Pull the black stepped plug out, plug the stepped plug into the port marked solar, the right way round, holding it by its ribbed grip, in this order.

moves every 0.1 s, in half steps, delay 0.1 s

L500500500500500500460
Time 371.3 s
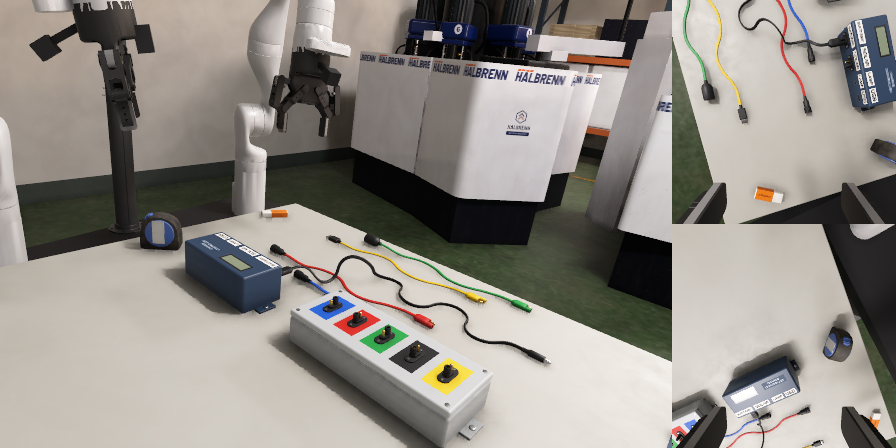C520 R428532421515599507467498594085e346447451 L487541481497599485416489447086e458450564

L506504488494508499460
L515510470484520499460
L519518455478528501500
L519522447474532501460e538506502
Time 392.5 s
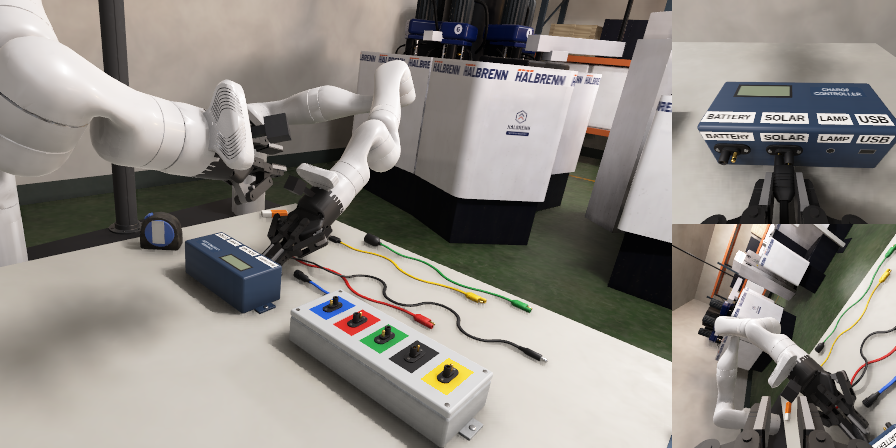C520 R482537408547527584526587458022e398481394 L480588433443556440427500568016e538518554

L463496492498492501500
L469496488498500501500
L478494483500516503500
L471496486498506504500
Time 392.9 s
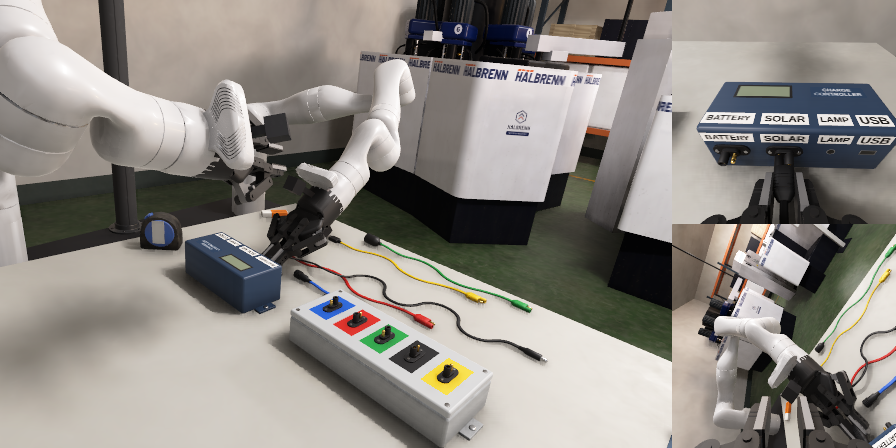C520 R482537408547527584526587458022e398481394 L479588433443556440427500569016e538518554

L463496492497492502500
L470496489498500501500
L478494483498514501500
L471496486498506501500
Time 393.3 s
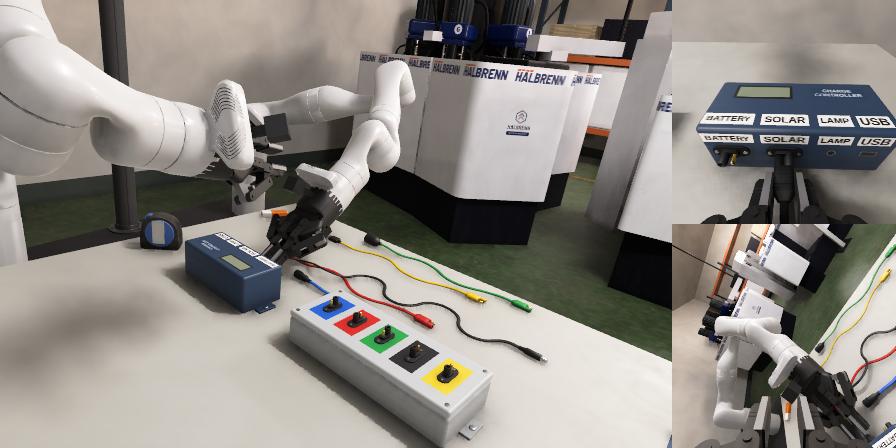C520 R482537408547527584526587458022e398481394 L479588432443556440427499568016e538518554

L463496492498492501500
L470496489498500501500
L478494483500514503500
L471496486500506503500
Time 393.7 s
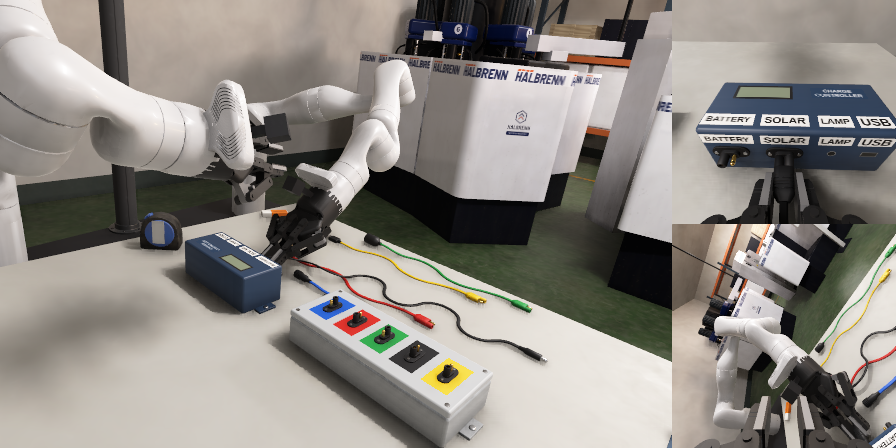C520 R482537408547527584526587458022e398481394 L479588432443556440427500568016e538518554

L463496492497492502500
L464496491498498501500
L470496489500508503500
L472496488
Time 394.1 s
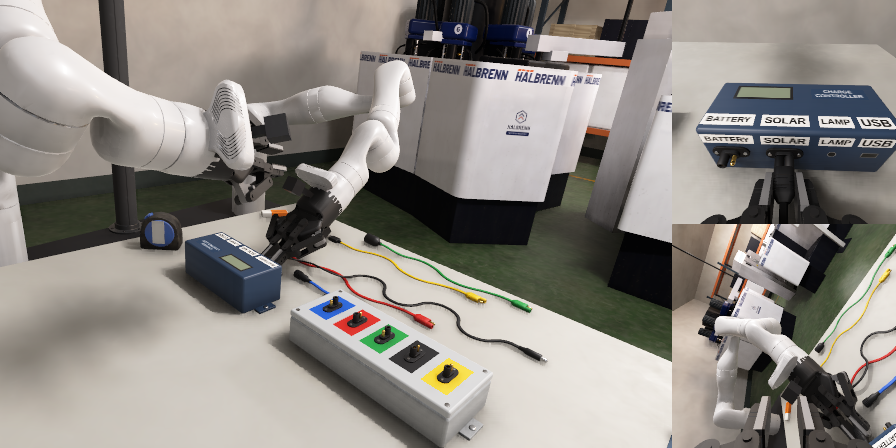C520 R482537408547527584526587458022e398481394 L479588432444556439426500568016e538518554

L472496488498506501500
hold
hold
L466496490500498503500
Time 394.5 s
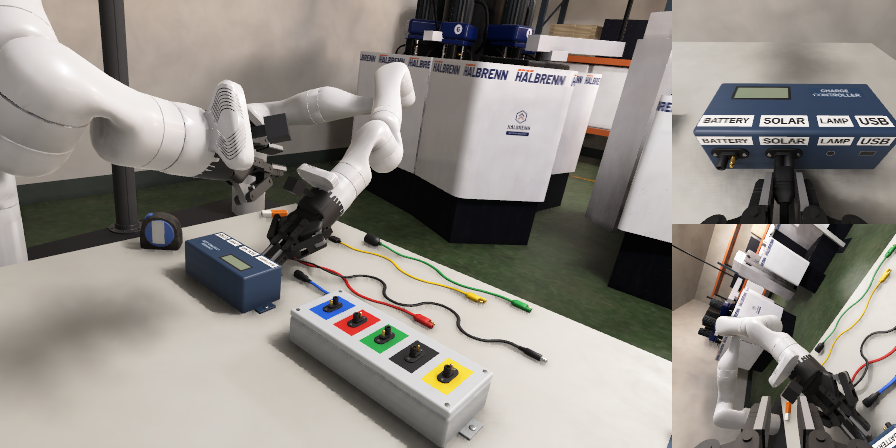C520 R482537408547527584526587458022e398481394 L479588432442556441428499569016e538519553

L463498492500496503500
L471496486498506501500
L480496482498516501500
L477496485498510501500
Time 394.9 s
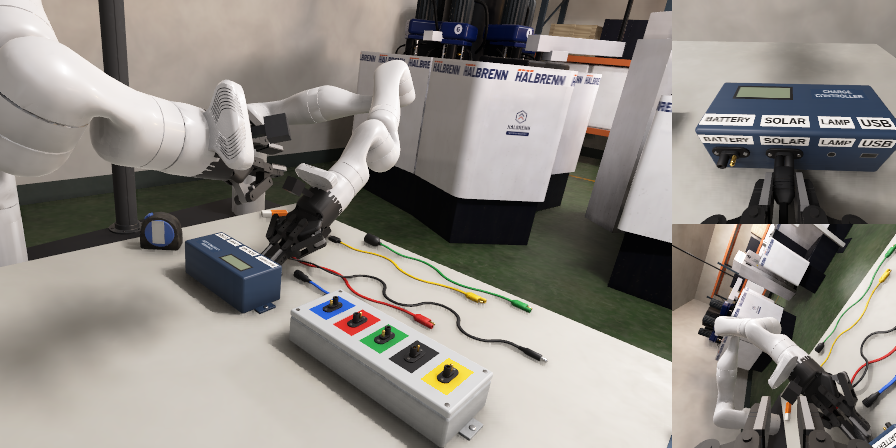C520 R482537408547527584526587458022e398481394 L479588432443556440427499569016e538518553

L475496488498498501500
L484498494498496501500
L497500500498498501500
L504500502500498500500
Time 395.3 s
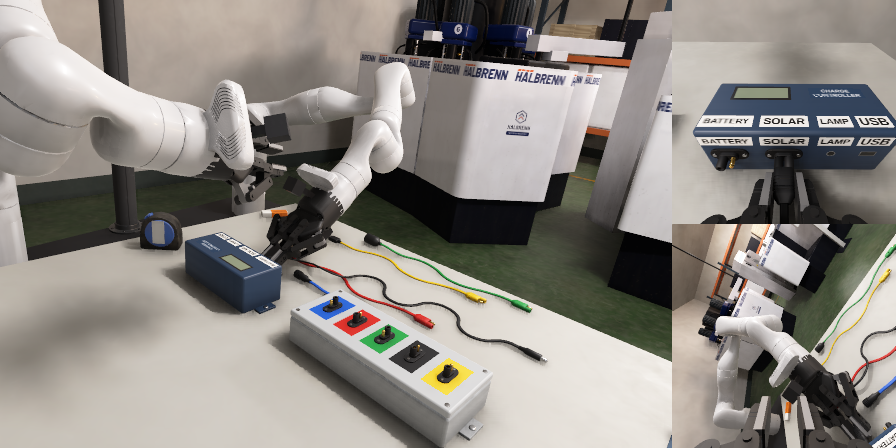C520 R482537408547527584526587458022e398481394 L479588432442556441428499570016e538519553

L507500503
hold
hold
L504500502
L500500500500500500530
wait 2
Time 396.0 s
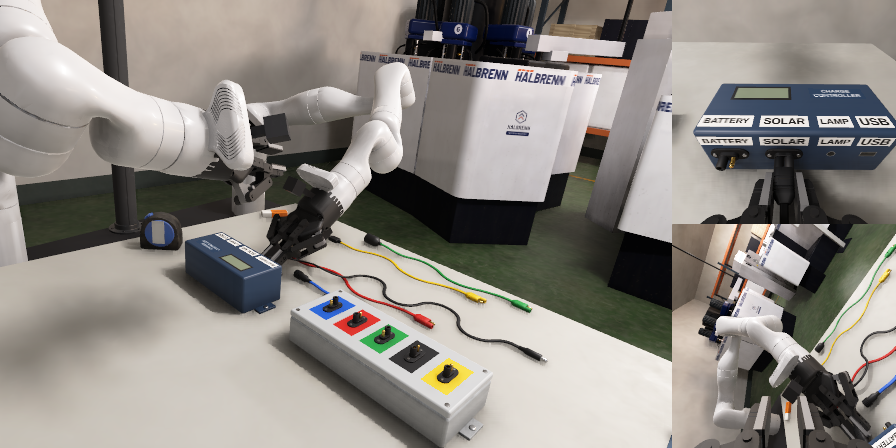C520 R482537407547527584526587458022e398481394 L479588432442556440428499569016e538519553

hold
hold
hold
hold
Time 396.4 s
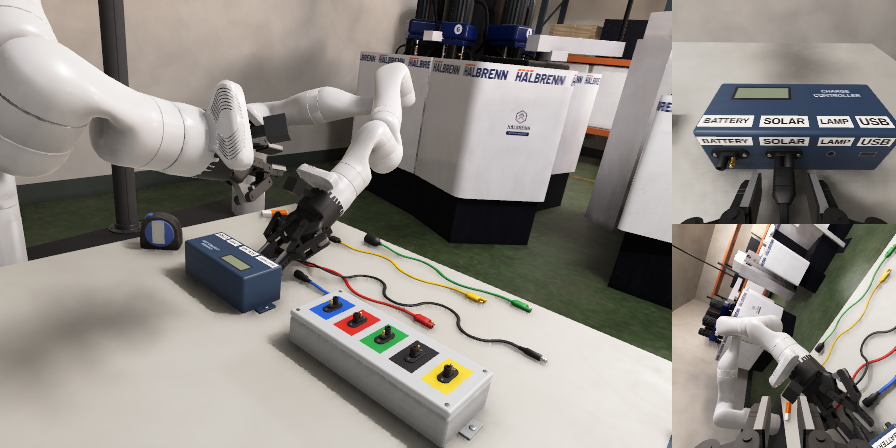C520 R482537407547527584526587458022e398481394 L479588432442556440428499569044e538519553

hold
L501498502
L510484510
L519468521
L530450528
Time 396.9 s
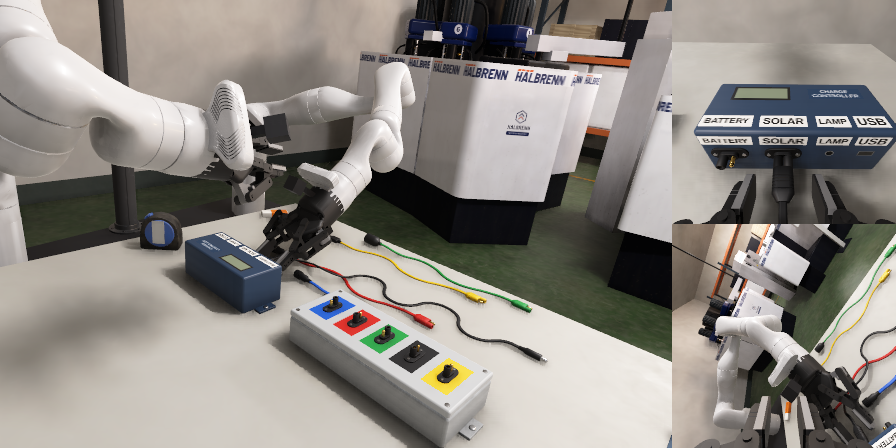C520 R482537407547527584526587458022e398481394 L480587433442556441428499569046e538518555

L531442534
L533436533
L528440529
L519450521
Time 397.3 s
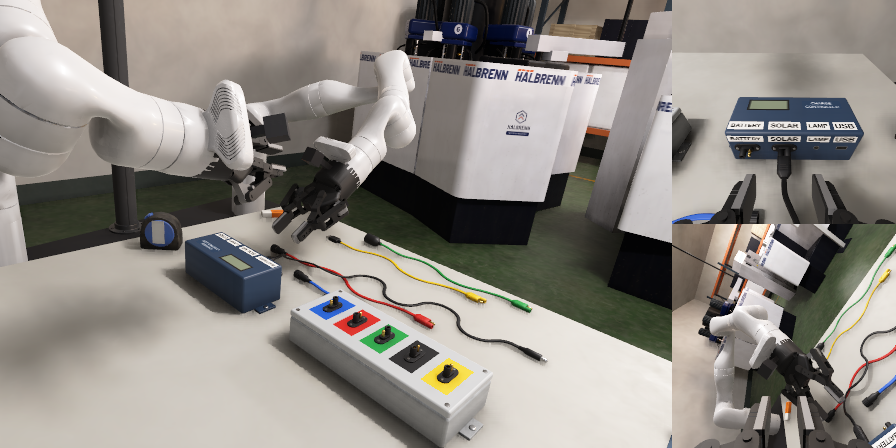C520 R482537407547527584526587458022e398481393 L487575440443556440428499569046e538511564

L515464514
L507482507
hold
hold
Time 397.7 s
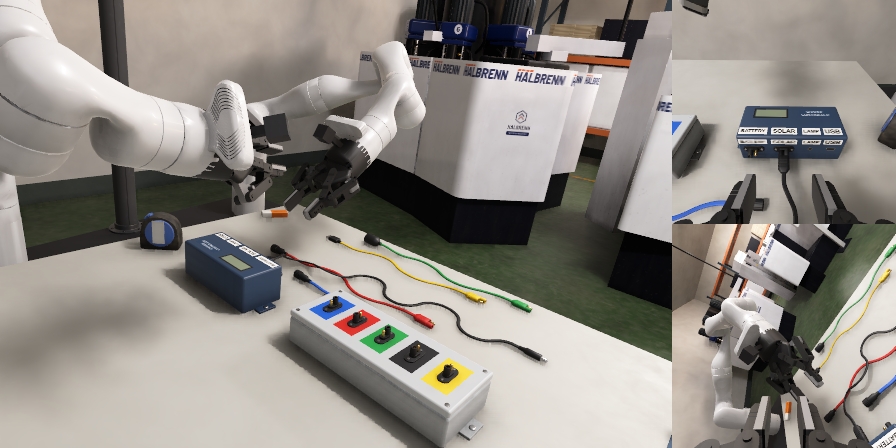C520 R482537407547527584526587458022e398481394 L490566443442556440428499569046e537506568

hold
hold
hold
hold
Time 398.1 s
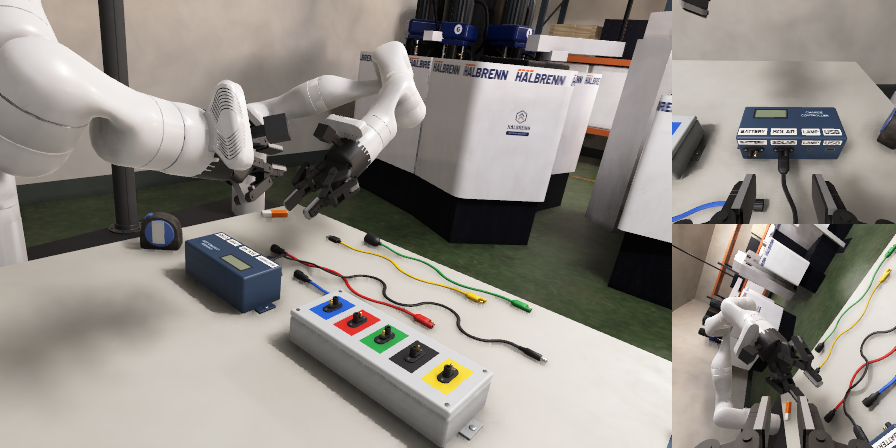C520 R482537407547527584526587458022e398481394 L490566443442556440428499569046e537506568

hold
hold
hold
hold
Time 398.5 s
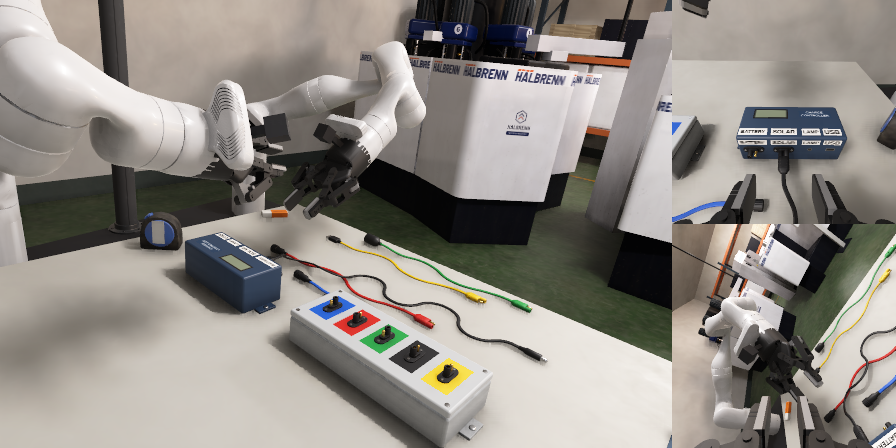C520 R482537407547527584526587458022e398481394 L490566443442556440428499569046e537506568

done
